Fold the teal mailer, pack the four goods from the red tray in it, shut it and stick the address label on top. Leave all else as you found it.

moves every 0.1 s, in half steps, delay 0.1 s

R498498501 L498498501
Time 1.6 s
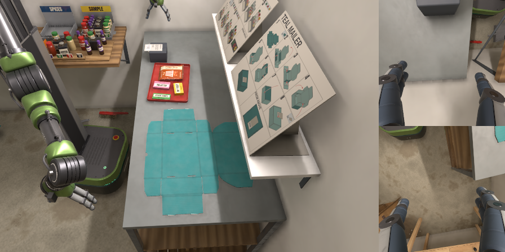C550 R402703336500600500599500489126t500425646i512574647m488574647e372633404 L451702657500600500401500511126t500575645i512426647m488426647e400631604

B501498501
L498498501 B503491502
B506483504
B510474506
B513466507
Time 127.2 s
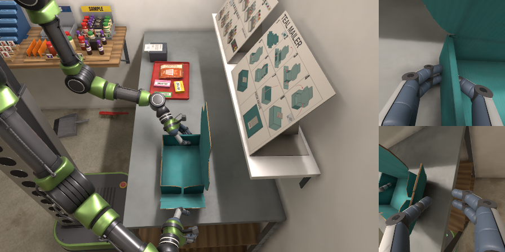C550 R503724328544572554531544416039t500471645i512528647m488528646e417665328 L503737427569571484491487401004t500516642i512495645m488495646e384675462

R500438628483512497500
R500454648481514498500
R500474644481514498500
R503496620481512503500
R506510587482510505500t500499501 Li500516492m500519490
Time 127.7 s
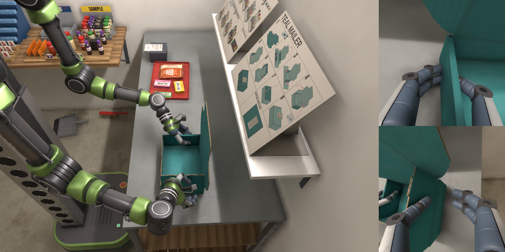C550 R503714355548578539523532408039t500472645i512528647m488528646e401673345 L503737427569571484491487401004t500516642i512495645m488495646e384675462

R505528554486508503500t500498501
R502540530489508501500
R498548514t500494501
R496550506497502499500
R495554507495502496500
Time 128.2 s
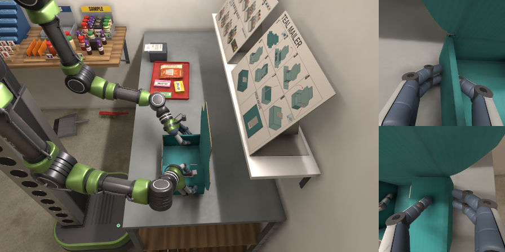C550 R504721365548583529517523404040t500471646i512528647m488528646e396674350 L503737427569571484491487401005t500516642i512495645m488495645e384675462

R494558514490506489500
R496556518480514483500
R500552518470520481500
R504546512465524484500t500501500
R505540509465524489500t500499500
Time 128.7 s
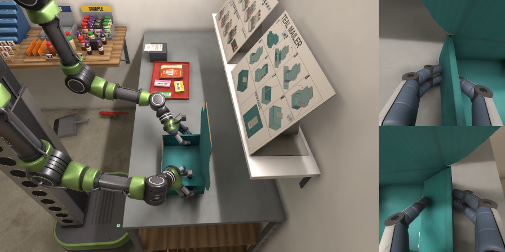C550 R504733367558580514510510401043t500468646i512528647m488528646e390675352 L503737427569571484491487401005t500516642i512495645m488495645e384675462

R504528507474520493500t500504499i500496499m500496499
R502516504484512495500t500510498i500492499m500492499
Rt500515496i500488497m500488497
R500504500497502499500t500514496i500487497m500488497
Rt500509498i500490498m500490498
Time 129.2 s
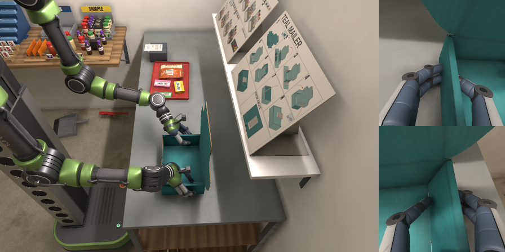C550 R505737367562578495500494400034t500476644i512526646m488526646e385675353 L503737427569571484491487401005t500516642i512495645m488495645e384675462

Rt500501500i500494499m500494499
Rt500497502i500496500m500496500
R500502504499502503500t500499501i500492499m500492499
R500504504493506504500t500509497i500484496m500485496
R502504504488508504500t500520492i500477492m500478493
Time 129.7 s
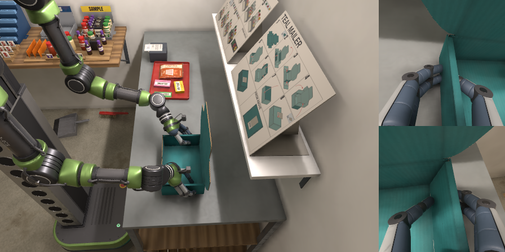C550 R505737367562578494498493400031t500477644i512525646m488525646e385675353 L503737427569571484491487401005t500516642i512495645m488495645e384675462

R503504501489508505500m500478492
R500502500491508505500t500517494i500476492m500476492
R500502500493506504500i500476492
R500502500i500477492
R500502500501500502500
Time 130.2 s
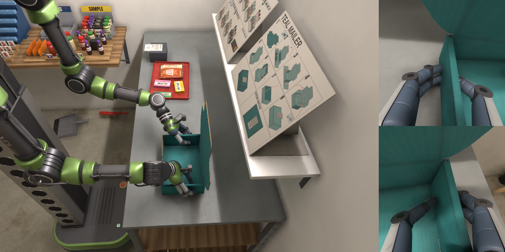C550 R505738366559579484493485401019t500484642i512520646m488520645e386675353 L503737428569571485492487401005t500516642i512495645m488495646e384675462

R497502499505496502500
R497502499510492502500
R497502499510492502500
R497502499508494503500
hold
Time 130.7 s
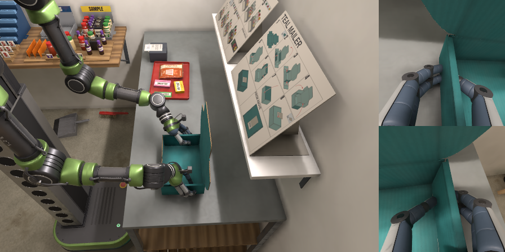C550 R505738366559580490497490401018t500483643i512519645m488519645e386675353 L503737428569571485492487401005t500516642i512495645m488495646e384675462

hold
hold
hold
hold
hold
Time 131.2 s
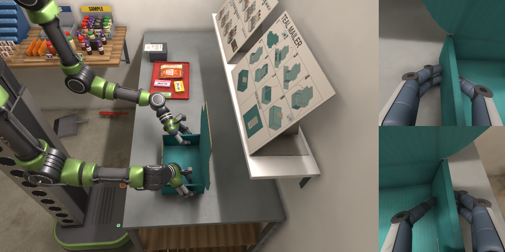C550 R505738366559580491497491400018t500483643i512518645m488518645e387675353 L503738428569571485492487401005t500516642i512495645m488495646e384675462

hold
R496502502510492502500
R496500497519486502500
R495500494527480500500
R494498492530476498500
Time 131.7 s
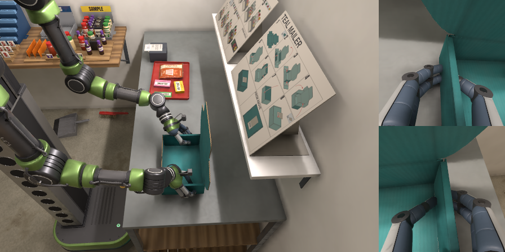C550 R505738365559581499502497400015t500484643i512516645m488516645e387675353 L503738428569571485492487401005t500516642i512495645m488495646e384675462

R494498492534474496500i500484493m500484493
R495498491534474496500
R498496492533476494500t500517493i500484495m500485495
R497496495529478492500
R498496496520484494500t500516493
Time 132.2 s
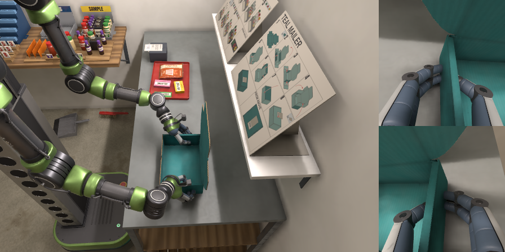C550 R504738363559576528520520404004t500488642i512510642m488509642e393675350 L503737428569571485491487401004t500516642i512495645m488495646e384675462

Ri500486496m500487496
R499496503504496498500t500517492i500487495m500488496 Lm500520489
Rt500518491
hold
R499496503t500517492i500488495m500489496
R496494497504498498500t500515493i500489496m500491497
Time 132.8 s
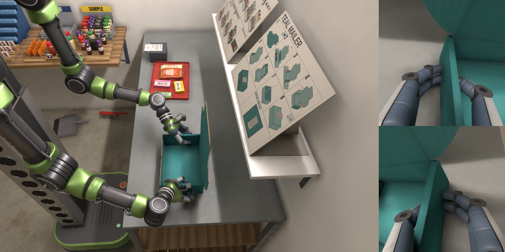C550 R504737363559573535524525406005t500487643i512509643m488509642e396674349 L503737428569571485491487401004t500516642i512495645m488495646e384675462

R496492493504500494500t500513494i500491497m500492498
R497490490503500489500t500512494i500492497m500493498
R499486489504498482500t500510496i500494498m500495499
R500482491507494474500t500510496i500495498m500496499
R499480494508492467500
